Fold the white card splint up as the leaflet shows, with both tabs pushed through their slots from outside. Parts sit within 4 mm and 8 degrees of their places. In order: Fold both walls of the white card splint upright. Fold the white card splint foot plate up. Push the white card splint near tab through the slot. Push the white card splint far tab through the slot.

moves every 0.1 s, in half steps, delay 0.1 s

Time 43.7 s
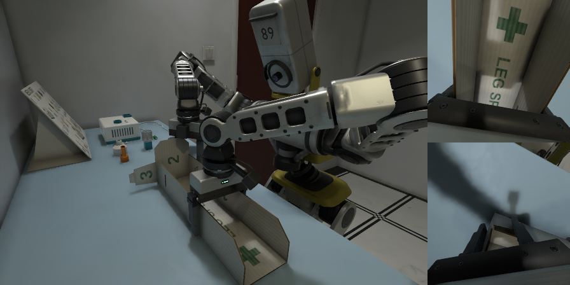C519 R484571414500600500591500459055e476502484 L505583357500600500413500450102e569510331

R485502490
R492502495
R496502502
R500500519
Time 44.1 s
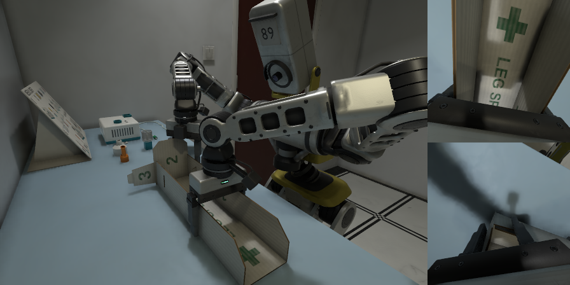C519 R483571414500600500592500460055e475502483 L504583357499600500414499449102e569510331

R498496537500502500500
R493492548500508500500
R488492549502514501500e509498553
R491496530502510501500e508498531
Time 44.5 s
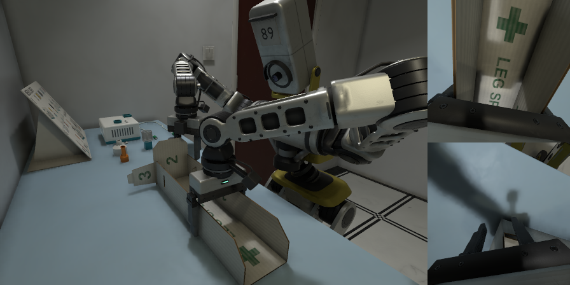C519 R482569422500600500590500456055e475503491 L504583357499600500414499449102e569510331

R496500510e502500511
Re502500501
hold
hold
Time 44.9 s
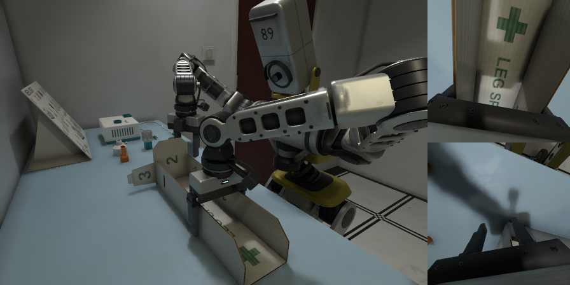C519 R482569425499600500588501453055e476502496 L504583357499600500414499449102e569510331

R494502501501516498468
R490502505499536497500
R481500504498552499500
R473498502500562500500
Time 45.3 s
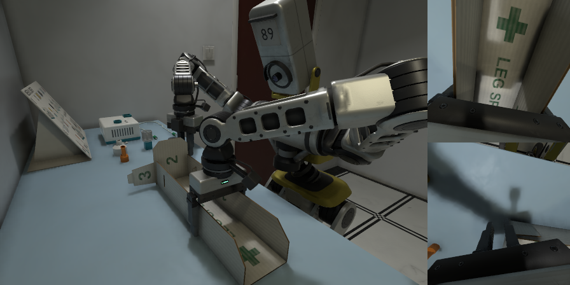C519 R480569426500600500575500434023e477502497 L504583357499600500414499449102e569510331

R467498496500566500500
R464498489500566500500e496500491
R458496480501560498500e492504483
R450496471500546500500
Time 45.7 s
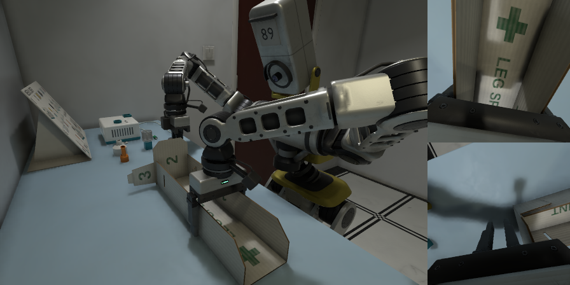C519 R473568425500600500540499408023e477502496 L504583357499600500414499449102e569510331

R427492451500512500500
R405488430500480500500
R396490417500466500500
R399494412499466502500
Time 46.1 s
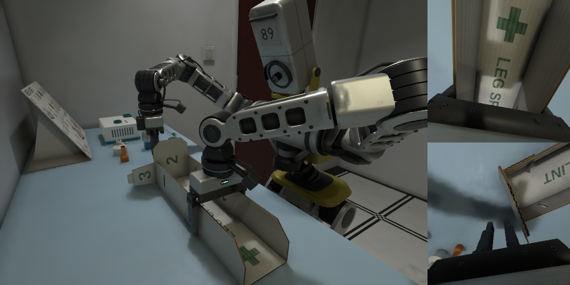C519 R453565410501600500539499408023e473506479 L504583357499600500414499449102e569510331

R428504404499472502500
R463514405499480502500
R486536437499488502500
R494554475e497518479
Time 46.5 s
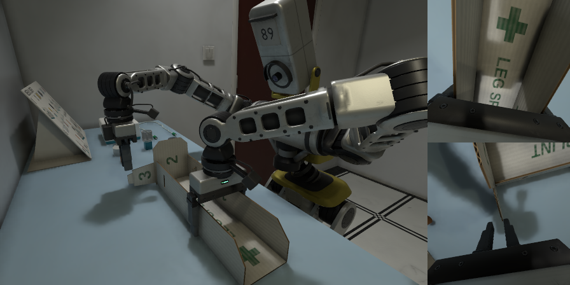C519 R443569393501600499552499415023e472514459 L505583357499600500414499449102e569510331

R496544495
R499518497500500500500
hold
hold
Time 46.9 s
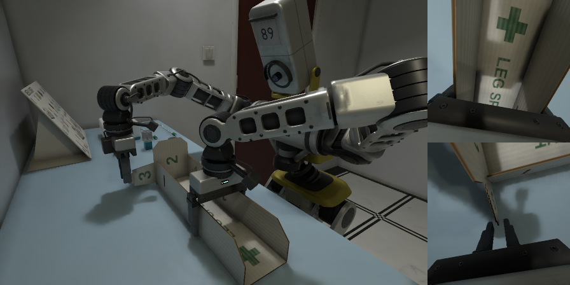C519 R443574393500600499553499415023e471516459 L505583357499600500414499449102e569510331

hold
R499502497500500500478
hold
hold
hold
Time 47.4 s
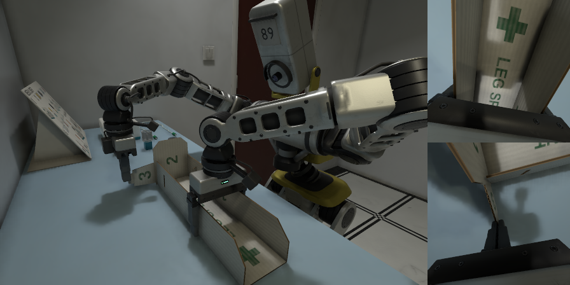C519 R443574392500600499553499415002e472515459 L505583357499600500414499449102e569510331

R498500499500498500500
R499500497500488500500
R500500496502476501500
R503500492502456501500
R506500490502434501500
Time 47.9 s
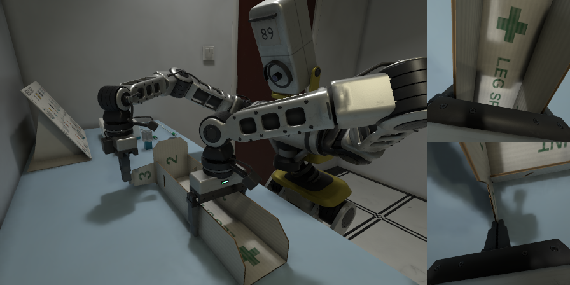C519 R443574392500600499560499420002e471516459 L505583357499600500414499449102e569510331

R509500489500418500500
R511500490500410500500
R513502494502408501500
R512502496502406501500
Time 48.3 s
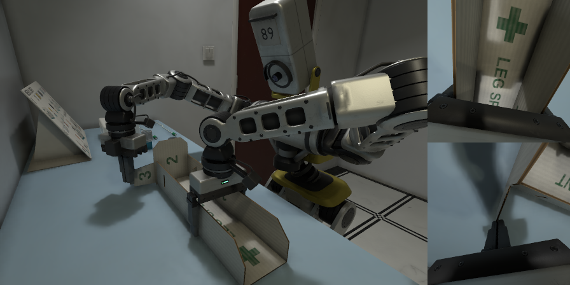C519 R446574390500600498594499467002e470518458 L505583357499600500414499449102e569510331

R513502499502404501500e498502506
R513500501502406501500e497500508
R512502503502410501500e496504510
R510502504500414500500e495506511
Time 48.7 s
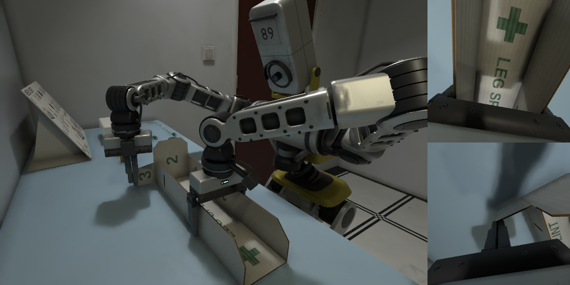C519 R449574390500600498590500545002e469519460 L505583357499600500414499449102e569510331

R507502504500426500500
R505502503500440500500
R502502501500464500500
R500502500500486500500
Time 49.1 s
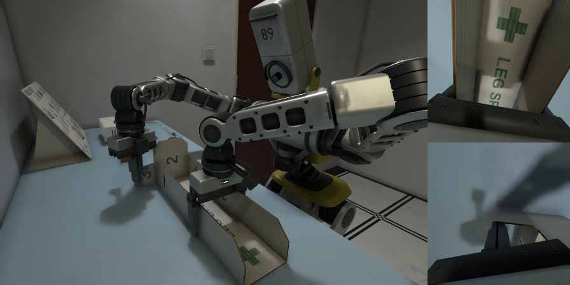C519 R451574392501600498559501581002e468520462 L504583357499600500414499449102e569510331

hold
hold
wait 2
R499502494500502500511
R499502490500498500500
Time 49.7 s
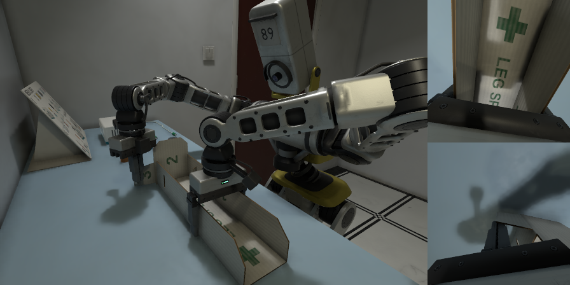C519 R451574392501600498554501584002e468520462 L504583357499600500414499449102e569510331

R502504482500482500500
R500504474500462500500
R485502471500442500500
R471502472502428501500
